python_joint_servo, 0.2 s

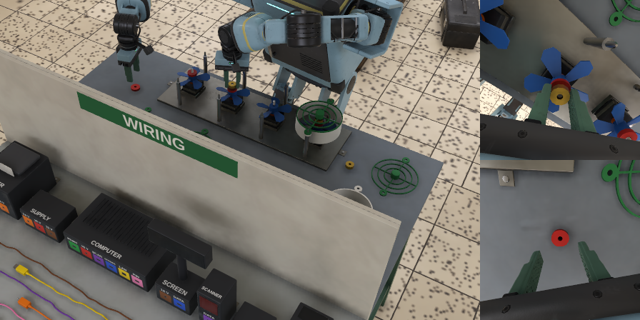R joints 96 75 -84 102 -95 83 -84, 440 -454 70, 0 0 -100, 93 36 0, 54. L joints 133 -9 -112 103 -71 61 134, 316 -102 114, 0 0 -100, 52 -86 0, 27. Torso joints 458. Base. Camera 1610 856 1445, -56 -40 -73, -59 81 1
right.servo_j([1.667, 1.315, -1.464, 1.788, -1.665, 1.447, -1.464])
right.gripper.move(0.054)
left.servo_j([2.329, -0.162, -1.959, 1.799, -1.238, 1.066, 2.337])
left.gripper.move(0.027)
torso.move(0.458)
base.move(0.000, 0.000, 0.000)

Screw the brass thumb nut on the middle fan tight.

left.servo_j([2.276, -0.141, -1.919, 1.799, -1.291, 1.123, 1.878])
left.gripper.move(0.017)
